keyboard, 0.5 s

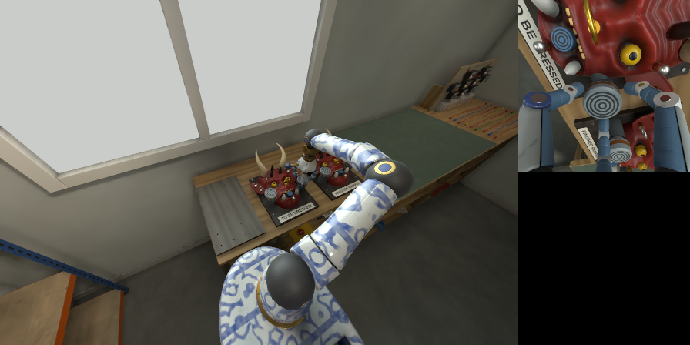R 223 658 581, 1 100 1, 31 -1 95, 67, tips 0 -41 146, 36 21 147, -36 21 146. Base. Camera 1611, 0 72 69, 100 0 0

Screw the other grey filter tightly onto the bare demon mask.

> q55 l1 x1
